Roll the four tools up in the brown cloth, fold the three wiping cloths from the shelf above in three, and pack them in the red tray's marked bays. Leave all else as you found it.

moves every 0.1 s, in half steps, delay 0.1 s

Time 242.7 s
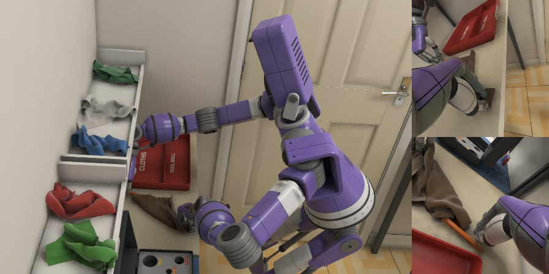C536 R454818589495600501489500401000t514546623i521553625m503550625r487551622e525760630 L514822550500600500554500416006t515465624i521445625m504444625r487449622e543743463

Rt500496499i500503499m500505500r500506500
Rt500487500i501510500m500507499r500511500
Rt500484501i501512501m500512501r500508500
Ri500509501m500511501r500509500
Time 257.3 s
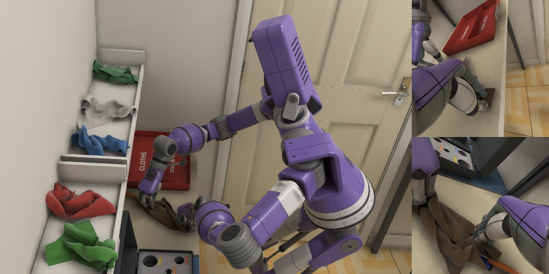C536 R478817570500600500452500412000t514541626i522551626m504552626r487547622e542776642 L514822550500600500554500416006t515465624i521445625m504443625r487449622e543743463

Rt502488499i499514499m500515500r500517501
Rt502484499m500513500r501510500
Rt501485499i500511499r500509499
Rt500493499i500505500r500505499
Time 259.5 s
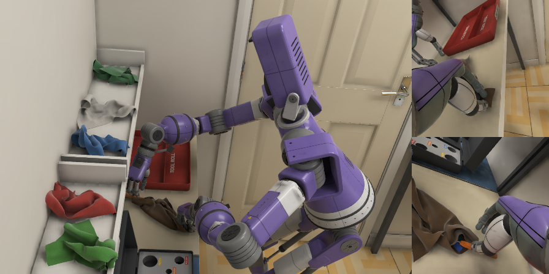C536 R465811581500600500454500411025t515527624i521566625m504566625r487567621e536769643 L514822550500600500554500416006t515465624i521445625m504444625r487449622e543743463

R482502514
hold
hold
hold
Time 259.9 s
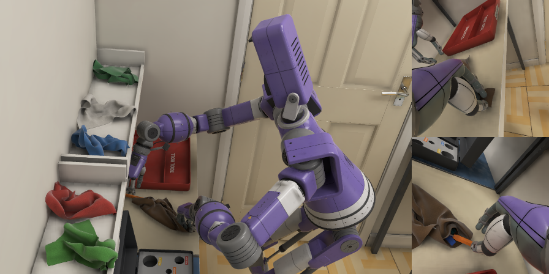C536 R462811584500600500454500411025t515527624i521566625m504566625r487567621e534768642 L514822550500600500554500416006t515465624i521445625m504444625r487449622e543743463

R498502501502498500500t500501500i500499500m500499500r500499500
R493506502502496500500t500504499
R491508504500494500500t500501500
R488512505500492500500t500504500i500499500m500498500r500499500
R486512507500490500500t500499501m500499500
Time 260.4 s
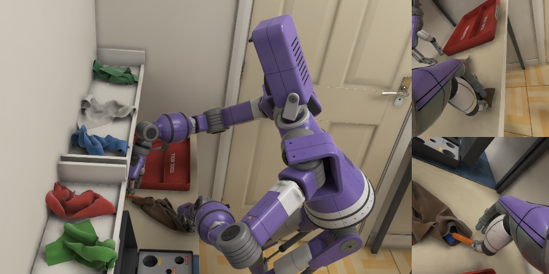C536 R461812584500600500457500410022t515529624i521566625m504566625r487566621e534767641 L514822550500600500554500416006t515465624i521445625m504443625r487449622e543743463

R484514506500490500500
R482514508500490500500m500501500
R484516506500490500500
R486518507500490500500
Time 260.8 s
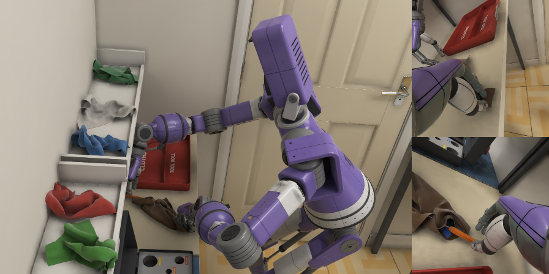C536 R457815586500600500463500407021t515529625i521565625m504565625r487566621e531766637 L514822550500600500554500416006t515465624i521445625m504444625r487449622e542743463

R488524505500492500500
R491526504
R495524503502498500500
R498518501
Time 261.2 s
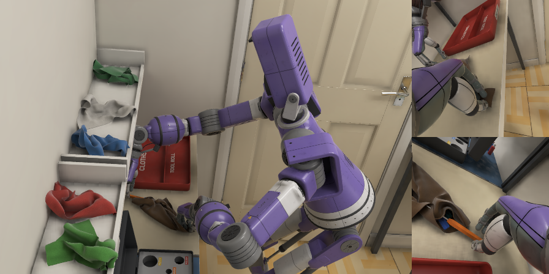C536 R455819587500600500468500405022t515528625i521565625m504565626r487566621e529764633 L514822550500600500554500416006t515465624i521445625m504444625r487449622e543743463

R498514500
hold
hold
hold
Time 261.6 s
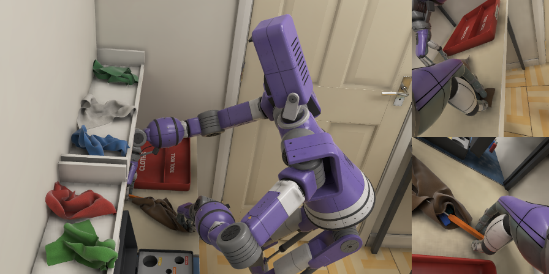C536 R455822587500600501469501405022t515528625i521565625m504565626r487566621e528765632 L514822550500600500554500416006t515465624i521445625m504444625r487449622e543743463

Rt500506500i500496501m500495500r500495500
hold
Rt500506500i500495500m500494500r500495500
Rt500506500i500493500m500494500r500495500
Rt500506500i500493500m500494500r500495500
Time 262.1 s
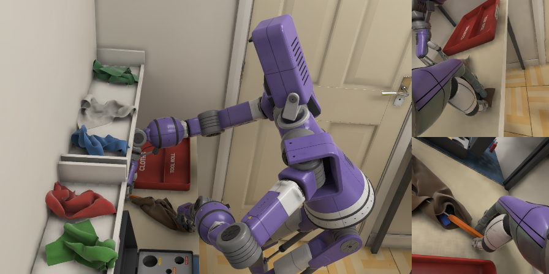C536 R455822587500600501469501405012t515534625i521561626m504561626r487561621e528765632 L514822550500600500554500416006t515465624i521445625m504444625r487449622e543743463

Rt500503499i500498499m500499499r500494500
Rt501516494i499492496m500496497
Rt503529487i499486493m500493496
Rt504536482i499480491m500490495r501495498
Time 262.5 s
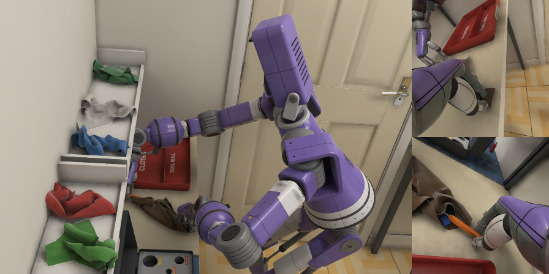C536 R455822587500600501469501405009t515534625i521559626m504558625r487555622e528765632 L514822550500600500554500416006t515465624i521445625m504444625r487449622e543743463

Rt504534483
Ri499478490m501489495r501494498
Rr501495498
Rt503533483
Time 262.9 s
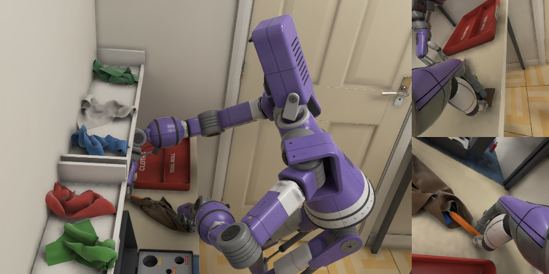C536 R455822587500600501469501405007t516537624i520559626m503558625r488554621e528765632 L514822550500600500554500416006t515465624i521445625m504444625r487449622e543743463

Rt502533483m501491496r500499500
hold
hold
hold
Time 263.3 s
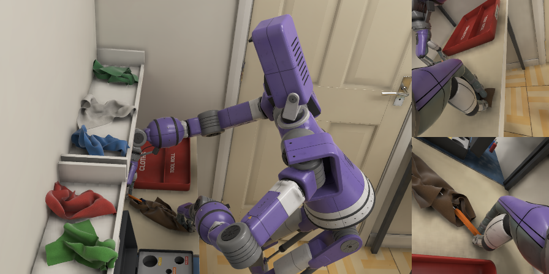C536 R455822587500600501469501405006t517538624i516559625m504557625r488551621e528765632 L514822550500600500554500416006t515465624i521445625m504444625r487449622e543743463

Rt500532484i504476490
hold
hold
hold
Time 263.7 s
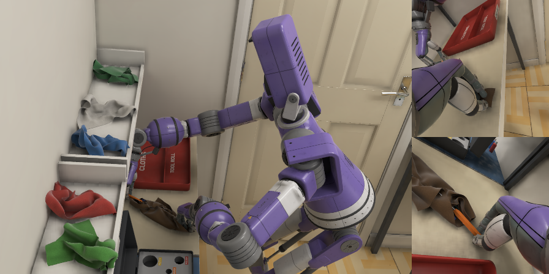C536 R455822587500600501469501405006t517538624i517560626m504557625r488551621e528765632 L514822550500600500554500416006t515465624i521445625m504444625r487449622e543743463

L500506500
L500510500
Rt499532483i502476489 L500514498
L500516498
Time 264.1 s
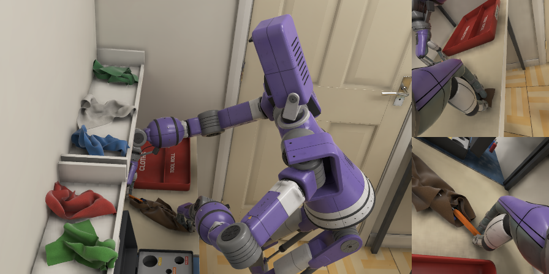C536 R455822587500600501469501405006t517537624i517559626m504557625r488551621e528765632 L514823550500600501554501416005t515466624i521446625m504444624r487449622e542744463

hold
Rt498533484i498479491 L501518496
Ri497481492
hold
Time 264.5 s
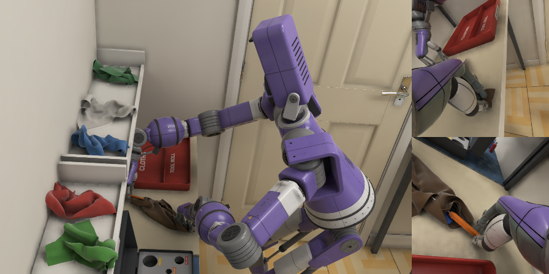C536 R455822587500600501469501405006t516536624i523558626m504557625r488553621e528765632 L513823551499600501554501416005t515466624i521447624m504445624r487449622e542744463

hold
Ri499479491
hold
hold
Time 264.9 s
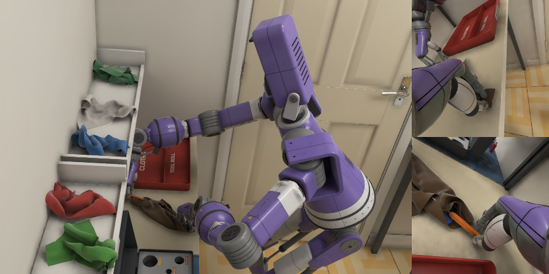C536 R455822587500600501469501405006t516536624i526558626m504557625r488554622e528765632 L513823551499600501554501416005t515466624i521447624m504445624r487449622e542744463

Rt500535483i491486494m500492496r500495498
Rt502536482i491489495r501493497
Ri492487494
Rt504534483i497482492m501491496
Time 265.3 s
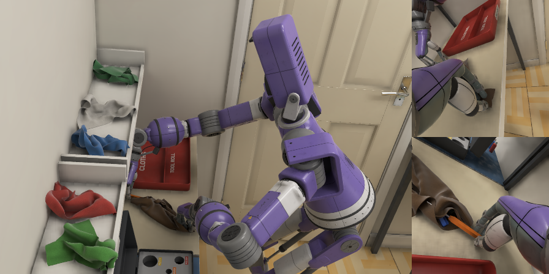C536 R455822587500600501469501405006t512536624i523558626m504558625r487555622e528765632 L513823551499600501554501416005t515466624i521447624m504445624r487449622e542744463

Ri497480491
hold
hold
Rt505533484i500479491r500495498
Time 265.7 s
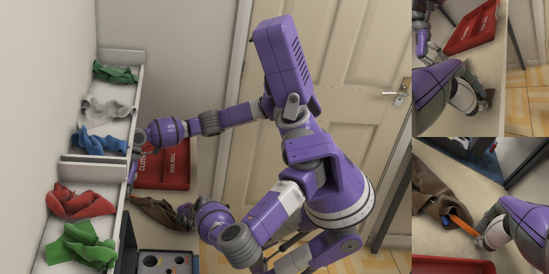C536 R455822587500600501469501405006t513537624i519558625m504558625r488554622e528765632 L513823551499600501554501416005t515466624i521447624m504445624r487449622e542744463

hold
hold
Ri492484492m500492496
Rt504535483i491485493r501494497
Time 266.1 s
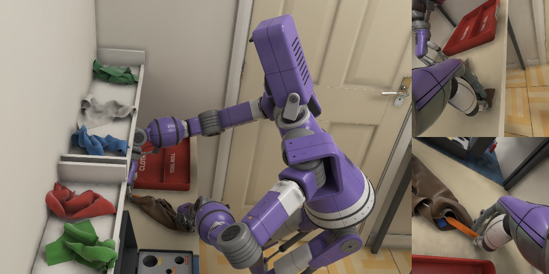C536 R455822587500600501469501405006t514535625i529555625m505556625r487555622e528765632 L513823551499600501554501416005t515466624i521447624m504445624r487449622e542744463

Rt505536482i492484492
hold
Rt506534483i498481491
hold
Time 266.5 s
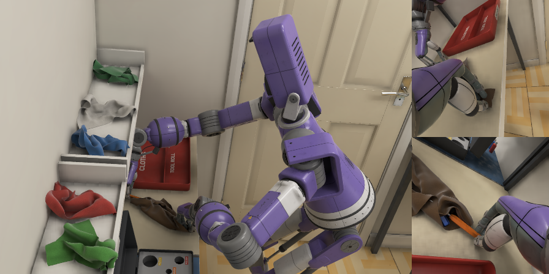C536 R455822587500600501469501405006t513537624i520558625m504557625r487553621e528765632 L513823551499600501554501416005t515466624i521447624m504445624r487449622e542744463

hold
Rm500493497r501497499
hold
hold
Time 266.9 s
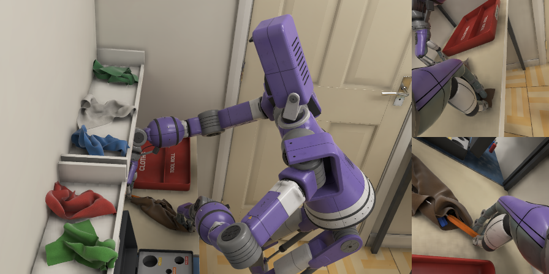C536 R455821587500600501469501405005t516536624i527556625m504556624r488553621e528764632 L513823551499600501554501416005t515466624i521447624m504445624r487449622e542744463

hold
Rt504535483i493480491
hold
R498504500500500500500t504533484i494481491m501494498
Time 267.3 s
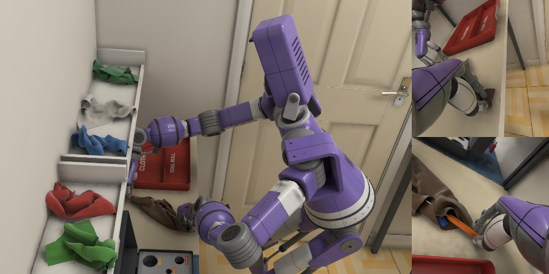C536 R455821587500600501469501405005t515536624i524557625m504556624r488553621e528765632 L513823551499600501554501416005t515466624i521447624m504445624r487449622e542744463

R496504499500502502500t505531485
R494502499500504502500t504527488i499482493m501494498
R496506499502504500500t503517493i503487495m500495498r500499500
R497508497502504500500t501509496i503493498m500497498r500501501
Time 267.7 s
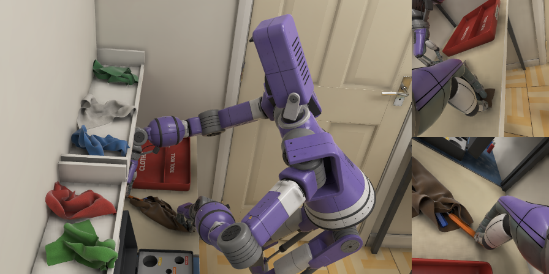C536 R454820586498600500467500406000t516544622i518555624m504556625r488550620e529765632 L513823551499600501554501416005t515466624i521447624m504445624r487449622e542744463

R495508497501504502500t499504499i502496499m500499499r500502501
R495506497t498499501i500499500m500501500
R495506497501504502500t498499500
R495502497501504502500
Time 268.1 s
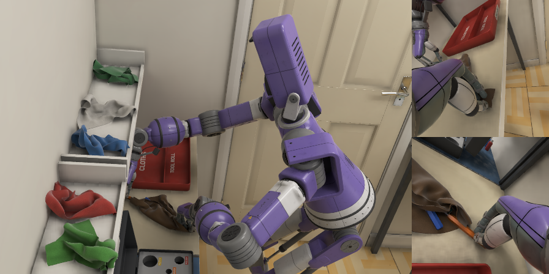C536 R453820586497600501465500406000t517543623i521555625m504555624r488552621e529765632 L513823551499600501554501416005t515466624i521447624m504445624r487449622e542744463

R495500497501504502500t499502499i500497499m500499500
R493500496500504502500
R493498496500504502500
R495498497500504502500t500503499
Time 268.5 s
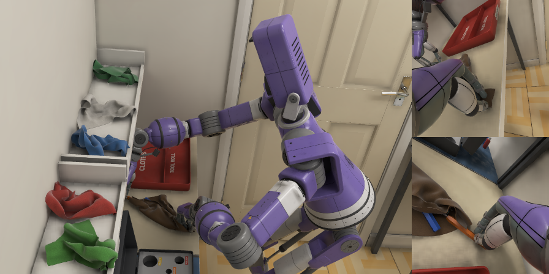C536 R452820585495600502462500408000t516543622i521554625m504555624r488552621e529765632 L513823551499600501554501416005t515466624i521447624m504445624r487449622e542744463

R495496497501504502500t499497502i500499501m500499501r499499501
R495498497501504502500t499499502i500497501m500497501
R495498497501504502500m500496501
Rt500503499i500497499m500499499
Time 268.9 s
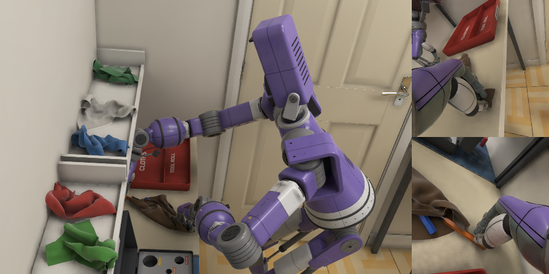C536 R451819584494600503459500409000t515541624i521553626m504553625r487552622e529765632 L513823551499600501554501416005t515466624i521447624m504445624r487449622e542744463

Rt502515494i499490496m500495498
Rt503522491i499486494m500494497
Rt502515494i499491496m500497498r500502500
R498500501t501499499i500503499m500507500r500508500
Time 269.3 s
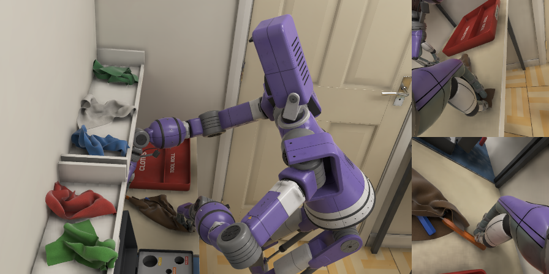C536 R451819584493600503459500409000t514545623i521552626m504550624r487551622e529766632 L513823551499600501554501416005t515466624i521447624m504445624r487449622e542744463

R497500503499500498500t500485501i500510500m500510501r500513500
R497498503499500496500t500483501i501513501m500508500
R495498503497500495500i501511501m500510501r500508500
R495498505497500495500i500505500
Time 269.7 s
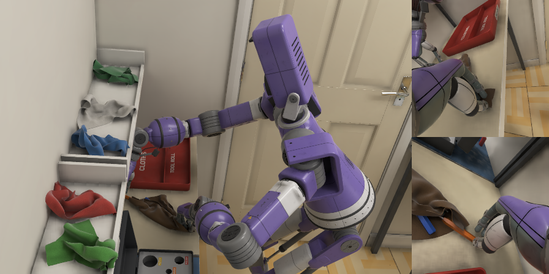C536 R451819585495600503459500409014t514532624i521563626m504559625r487563622e529765632 L513823551499600501554501416005t515466624i521447624m504445624r487449622e542744463

R497498505
R497498505499500496500t501500500
R497500505499500496500
R495500503499500496500
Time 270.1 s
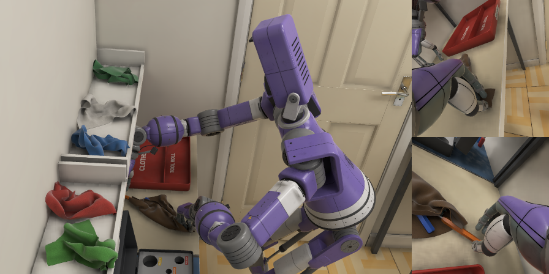C536 R450818586498600501458500409022t515528624i521565626m504565625r487566622e528764631 L513823551499600501554501416005t515466624i521447624m504445624r487449622e542744463

R498500501499502498500
R498498501499502498500
hold
hold
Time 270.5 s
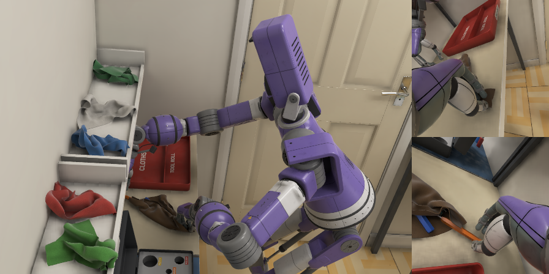C536 R450818587500600500458500409022t515528624i521565626m504565625r487566622e527763631 L513823551499600501554501416005t515466624i521447624m504445624r487449622e542744463

R498502500
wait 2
R498510500
R500518500
R500522500500498500500
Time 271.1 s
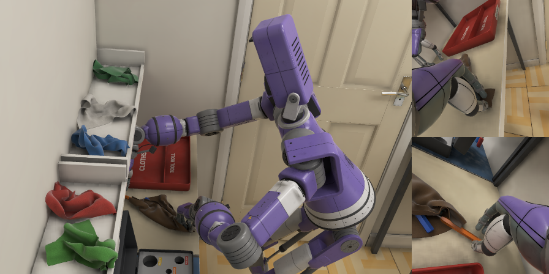C536 R450819586500600500458500409022t515528624i521565626m504565625r487566622e527763630 L513823551499600501554501416005t515466624i521447624m504445624r487449622e542744463

R498520501
R498514501
hold
hold
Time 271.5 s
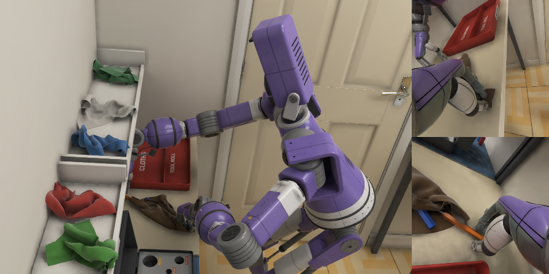C536 R450822587500600500459500409022t515528624i521565626m504565625r487566622e527763629 L513823551500600501554501416005t515466624i521447624m504445624r487449622e542744463

hold
Rt500504501i500494500m500495500r500494500
hold
Rt500504500i500494500m500495500r500494500
Rt500506500i500494500m500495500r500494500
Ri500494500m500495500r500494500
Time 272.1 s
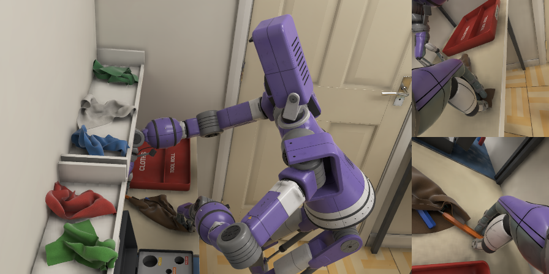C536 R450822587500600500459500409014t515532625i521560626m504561625r487560622e527763629 L513823551499600501554501416005t515466624i521447624m504445624r487449622e542744463

Rt499500500i500499500m500495500r500494500
Rt500503499i500497499m500499499r500494499
Rt501509497i500494498m500499499
Rt501516495i499492497m500498498
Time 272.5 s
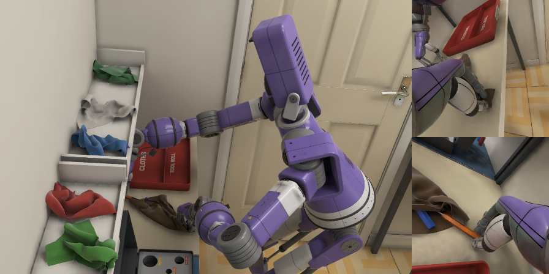C536 R450822587500600500459500409010t515532625i521558626m504557626r487553622e527763629 L513823551499600501554501416005t515466624i521447624m504445624r487449622e542744463

Rt501518494i499490496m501496498r501498499
Rt501516495
hold
hold
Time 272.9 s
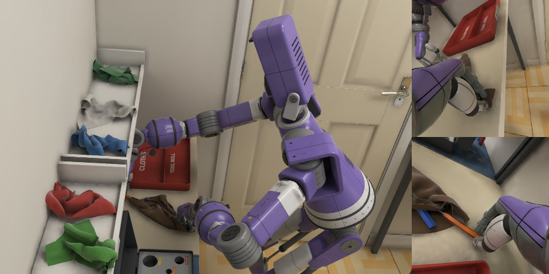C536 R450822587500600500459500409008t515534624i521557626m504557625r487552621e527763629 L513823551499600501554501416005t515466624i521447624m504445624r487449622e542744463

hold
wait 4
R496500501
R491498502500502500500
R487496503
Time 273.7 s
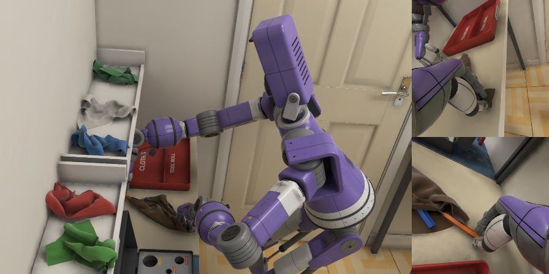C536 R450822587500600500458500409008t515534625i521557626m505557625r488552621e527763629 L513823551499600501554501416005t515466624i521447624m504445624r487449622e542744463

R484496504500504500500
R484496506
R483498508498504500500
R482496506498506500500
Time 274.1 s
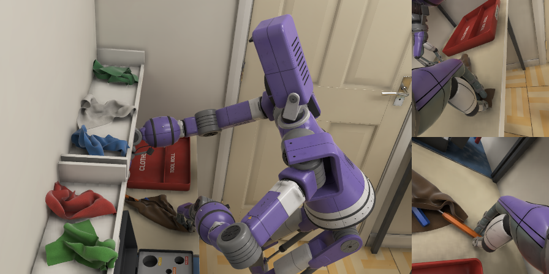C536 R447821588500600500456500410008t515534625i521557626m505557625r488552621e525761627 L513823551499600501554501416005t515466624i521447624m504445624r487449622e542744463

R484498506498506501500
R484498506498506501500
R483500510498508501500
R483500508
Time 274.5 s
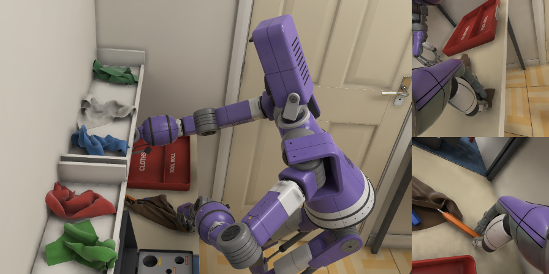C536 R444821589499600498452498412008t515534625i521557626m505557625r488552621e523759625 L513823551499600501554501416005t515466624i521447624m504445624r487449622e542744463

R486502507500506502500
R484500506498506501500
R483500508498506501500
R486498507498506501500
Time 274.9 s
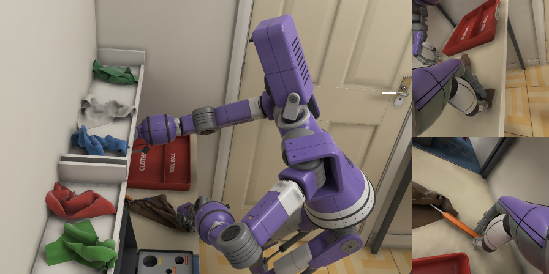C536 R441820591498600496449496414008t516534625i521557626m505557625r488552621e522756623 L513823551499600501554501416005t515466624i521447624m504445624r487449622e542744463

R488500505
R491500504500504500500
R491498502
R495502503500502500500
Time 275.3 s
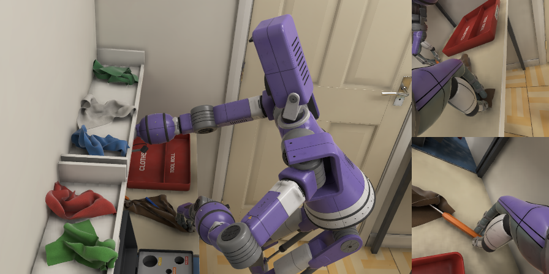C536 R439820592498600496446495416008t516534625i521557626m505557625r488552621e520753621 L513823551499600501554501416005t514466624i521447624m504445624r487448622e542744463

hold
R500502502
hold
hold
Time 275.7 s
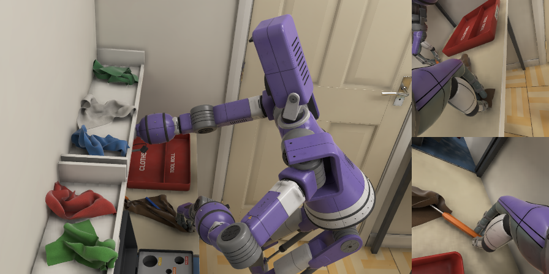C536 R439820592498600495446495416008t516534625i521557626m505557625r488552621e520753620 L513823551499600501554501416005t514466624i521447624m504445624r487448622e542744463

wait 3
L504518493
L505518489
L507518487499498498500
Rm499497499r500499500 L508518485497498497500
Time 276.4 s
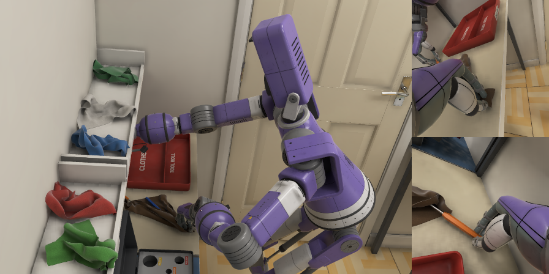C536 R439820592498600495446495416008t516534625i521557626m505557625r488552621e520753621 L514823550499600501554501416005t514465624i521446625m504444624r487448622e543744463

L510520484
L510520484497498497500
L508520485
hold
